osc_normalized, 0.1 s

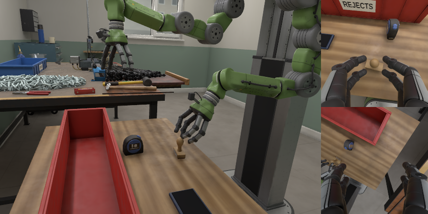R 657 -112 941, 3 12 -99, 49 -87 -9, 126, tips 18 -74 147, 18 74 147, -18 74 147, -18 -74 147. L 455 162 730, 63 6 -78, 9 -100 0, 36, tips 18 26 147, 18 -26 147, -18 -26 147, -18 26 147. Camera 786 819 1047, -32 -90 -28, -94 32 4

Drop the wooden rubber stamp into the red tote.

[0.000, 0.000, 0.000, 0.000, 0.000, 0.000, -1.00, 0.000, 0.000, 0.000, 0.000, 0.000, 0.000, 0.000, 0.000, 0.000, 0.000, 0.000, 0.000, 0.020, 0.004, -0.047, 0.000, 0.000, 0.000, 0.62, 0.000, -0.032, -0.009, 0.000, 0.047, -0.016, 0.000, 0.047, -0.016, 0.000, -0.047, -0.016]
